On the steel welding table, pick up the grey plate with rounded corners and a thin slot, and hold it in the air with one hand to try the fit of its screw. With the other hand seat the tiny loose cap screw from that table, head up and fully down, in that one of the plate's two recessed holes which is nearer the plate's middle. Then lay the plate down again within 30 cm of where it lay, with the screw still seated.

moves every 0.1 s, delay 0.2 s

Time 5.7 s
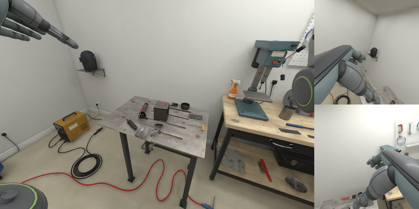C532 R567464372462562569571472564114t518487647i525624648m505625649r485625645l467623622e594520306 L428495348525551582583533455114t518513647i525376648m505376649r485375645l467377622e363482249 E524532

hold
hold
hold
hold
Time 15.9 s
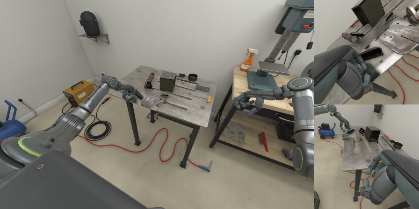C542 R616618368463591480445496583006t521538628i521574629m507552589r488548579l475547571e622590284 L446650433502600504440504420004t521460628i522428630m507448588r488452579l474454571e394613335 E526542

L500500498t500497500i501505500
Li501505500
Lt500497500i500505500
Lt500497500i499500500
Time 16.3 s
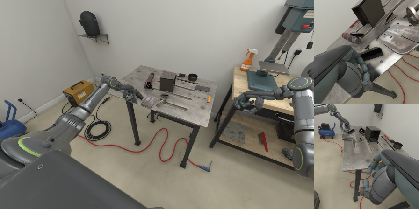C542 R616618368463591480445496583006t521538628i521574629m507552589r488548579l475547571e622590284 L446650433503600504440504420000t521456628i523435630m507448588r488452579l474454571e394613335 E526542

Lt500499499i500501499r500500499
Lt500499499i500502499m500500497r500500497l501499497
L500498499m500500496r500500496
L500494499t500498499i500503499m500500496l501499497
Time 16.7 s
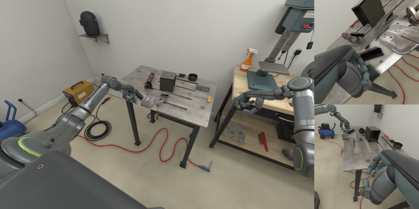C542 R616618368463591480445496583006t521538628i521574629m507552589r488548579l475547571e622590284 L446650433502600504440504420000t521455628i522435629m508448588r488452578l474454571e394613335 E526542

L501489499m500500496r500500497l500500497
L501484499m500500496r500500497l500500497
L503478499m500500496r500499497l500499497
L506473500m500499497
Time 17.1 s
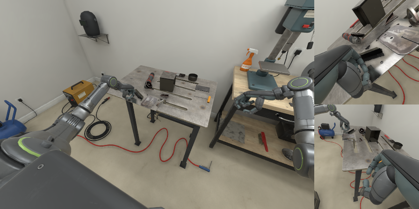C542 R616618368463591480445496583006t521538628i521574629m507552589r488548579l475547571e622590284 L446648433503600504441504420000t520455627i522437629m508448582r488452574l475453566e394612335 E526542

L516470504500499499500r499499498
L529470509500497499500
L544474513499496499500
L556481515499495498500
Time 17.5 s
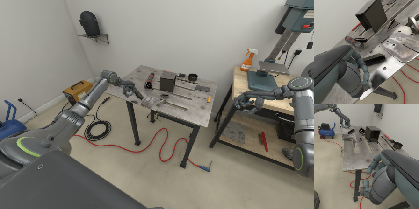C542 R617618368463591480445496583006t521538628i521574629m507552589r488548579l475547571e623590284 L449640434503600504441505419000t520455628i522437629m508447579r488451571l474452564e394609338 E526542

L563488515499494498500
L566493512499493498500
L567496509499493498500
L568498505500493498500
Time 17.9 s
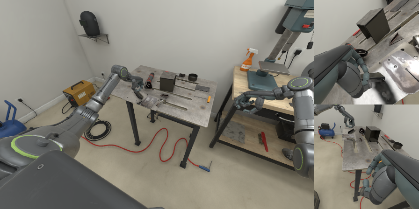C542 R616618368463591480445496583006t521538628i521574629m507552589r488548579l475547571e622590284 L467635439505600502446505416000t520455627i522437629m508447579r488451570l474452564e408610345 E526542

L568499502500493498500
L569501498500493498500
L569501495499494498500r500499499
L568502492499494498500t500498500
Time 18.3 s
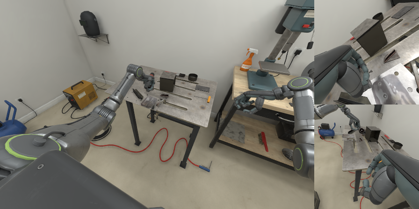C542 R616618368463591480445496583006t521538628i521574629m507552589r488548579l475547571e622590284 L489635441507600501453505412000t521454627i523438629m508447579r488451570l474452564e429612349 E526542

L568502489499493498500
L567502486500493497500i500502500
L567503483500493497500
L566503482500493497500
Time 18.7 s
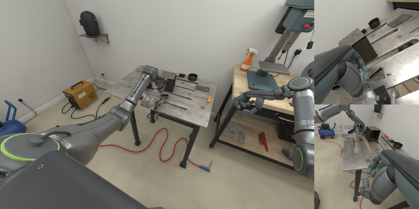C542 R616618368463591480445496583006t521538628i521574629m507552589r488548579l475547571e622590284 L511636439510600500460504408000t520453627i523438629m508447579r488451570l474452564e448614349 E526542

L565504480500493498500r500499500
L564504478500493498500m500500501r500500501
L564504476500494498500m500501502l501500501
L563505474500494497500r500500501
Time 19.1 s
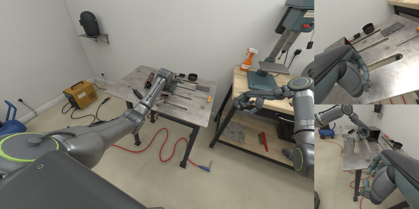C542 R616618368463591480445496583006t521538628i521574629m507552589r488548579l475547571e622591284 L533637434513599501468505405000t520453627i523438629m508447579r488450570l474452564e466615345 E526542

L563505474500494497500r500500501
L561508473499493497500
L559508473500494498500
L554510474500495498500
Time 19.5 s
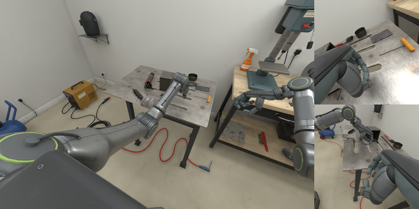C542 R616618368463591480445496583006t521538628i521574629m507552589r488548579l475547571e622591284 L555640426516599501475505403000t520453627i523438629m508448580r488451571l475452565e483614339 E526542

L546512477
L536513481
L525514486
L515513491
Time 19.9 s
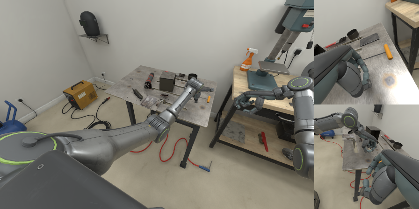C542 R616618368463591480445496583006t521538628i521574629m507552589r488548579l475547571e621591284 L572643418517598501480505402000t520453627i523438629m508448580r488451572l475452565e496612332 E526542

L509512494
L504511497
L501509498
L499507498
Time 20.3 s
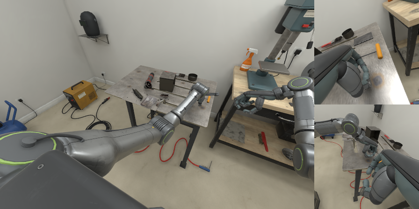C542 R616618368463591480445496583006t521538628i521574629m507552589r488548579l475547571e621591284 L579649415518598501480505402000t520453627i523438629m508448580r488451572l475452565e501611329 E526542

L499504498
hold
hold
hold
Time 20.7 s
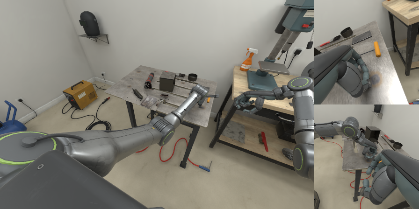C542 R616618368463591480445496583006t521538628i521574629m507552589r488548579l475547571e621591284 L579651415518598501480505402000t520453627i523438629m508448580r488451572l475452565e501611329 E526542

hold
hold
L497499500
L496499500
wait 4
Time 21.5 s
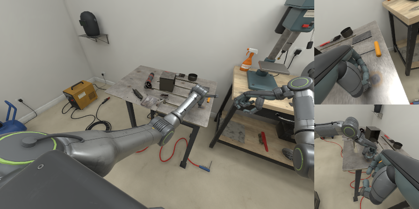C542 R616618368463591480445496583006t521538628i521574629m507552589r488548579l475547571e621591284 L578651415518598501480505402000t520453627i523438629m508448580r488451572l475452565e501611329 E526542

Lt500501500i500499500m500500502r500501502l501501502
Lt500505500i499493500m500500503r500502504l500500502
Lt500508501i498489500r500501506l500500504
Li499491500m500500503r500500505
Lt500505500
Lt500504500m500500503l500501501
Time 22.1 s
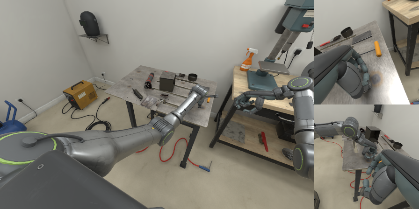C542 R616618368463591480445496583006t521538628i521574629m507552589r488548579l475547571e621591284 L578651415518598501480505402000t520457627i522431629m508448583r488452576l475452567e501611329 E526542

Lm499500503l500501501
hold
Lm500500502l500501501
hold
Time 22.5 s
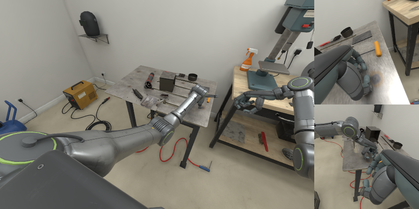C542 R616618368463591480445496583006t521538628i521574629m507552589r488548579l475547571e621591284 L578651415518598501480505402007t520462627i521427629m507449587r488452579l474453570e501611329 E526542

Lt501501501
hold
Lt501500501
Lt500500501
hold
L499499499t500499501
L499494499
L498488499
L496480499
L493473498t500500499
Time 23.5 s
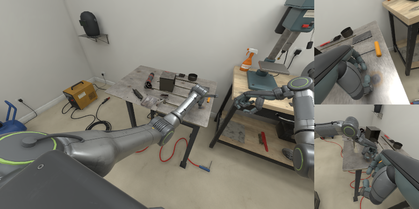C542 R616618368463591480445496583006t521538628i521574629m507552589r488548579l475547571e622591284 L578651415518598501480505402006t521462629i521427629m508449588r488452579l474454571e501611329 E526542

L485468499500505500500
L476466500500511501500
L464469504501517502500
L454475508501520502500
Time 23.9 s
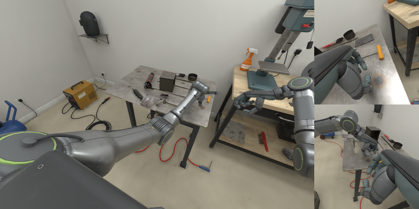C542 R616618368463591480445496583006t521538628i521574629m507552589r488548579l475547571e621590284 L577643415518598502480505402006t521462628i521427629m508449588r488452579l474454571e500611329 E526542

L447482511501522502500
L444487514501523502500
L443492516501524503500
L443495518501524503500
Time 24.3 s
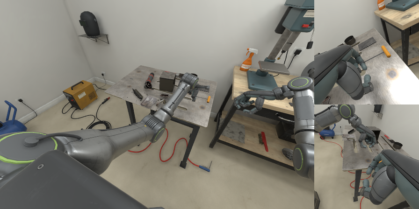C542 R616618368463591480445496583006t521538628i521574629m507552589r488548579l475547571e621591284 L564634417516599500460506409006t521462628i521427629m508449588r488452579l474454571e489614335 E526542

L443498519501524502500
L443500520501524502500
L444502521501524502500
L445503522501523502500
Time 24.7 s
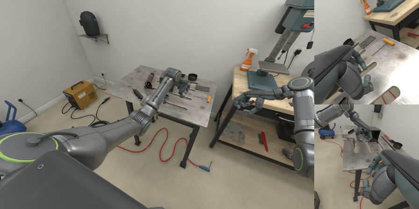C542 R616618368463591480445496583006t521538628i521574629m507552589r488548579l475547571e622591284 L546633422512599498437506423006t521462628i521427629m508449588r488452579l474454571e473614344 E526542

L451504522501521501500
L457505520501518501500
L466507517501513501500
L473508514
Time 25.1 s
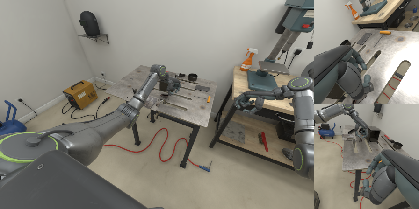C542 R616618368463591480445496583006t521538628i521574629m507552589r488548579l475547571e622591284 L528634429508600496418505442006t521462628i521427629m508449588r488452579l474454571e458609351 E526542

L483506509
hold
hold
hold
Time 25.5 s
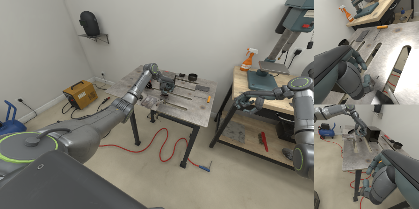C542 R616618368463591480445496583006t521538628i521574629m507552589r488548579l475547571e622591284 L518637435507600496412504452006t521462628i521427629m508449588r488452579l474454571e452604355 E526542

hold
hold
hold
L501499498
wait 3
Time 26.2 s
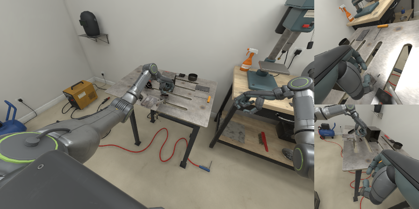C542 R616618368463591480445496583006t521538628i521574629m507552589r488548579l475547571e622591284 L518637435507600496412504452006t521462628i521427629m508449588r488452579l474454571e452605355 E526542

L503507493
L506515489501499500500
L507522488501498500500
L504524491501498501500
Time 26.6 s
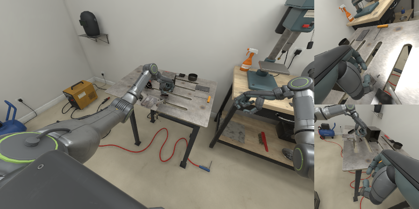C542 R616618368463591480445496583006t521538628i521574629m507552589r488548579l475547571e622591284 L518638435507600496412504452006t521462628i521427629m508449588r488452579l474454571e452605355 E526542

L502521495
L501518497
L500514498
L500510498
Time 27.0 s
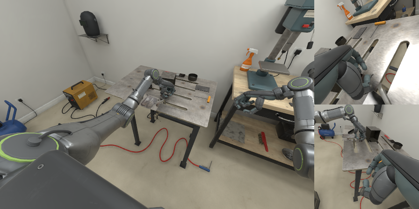C542 R616618368463591480445496583006t521538628i521574629m507552589r488548579l475547571e622591284 L520645432506600497413504450006t521462628i521427629m508449588r488452579l474454571e453610351 E526542

L499507498
L500505499
L500504499
L500503499
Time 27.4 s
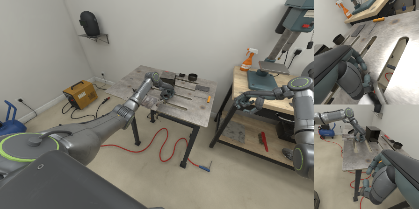C542 R616618368463591480445496583006t521538628i521574629m507552589r488548579l475547571e622591284 L520650432506600497413504450006t521462628i521427629m508449588r488452579l474454571e453612350 E526542

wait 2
Lt499499500i500501500
Lt499496500i500505500
hold
Lt500496500i501505500
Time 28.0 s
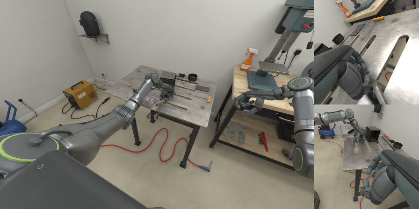C542 R616618368463591480445496583006t521538628i521574629m507552589r488548579l475547571e622591284 L520651432506600497413504450006t521462628i521427629m508449588r488452579l474454571e454612350 E526542

Li501505500
Lt500497500i501505500
Lt500497500i500505500
Lt500497500i500504500
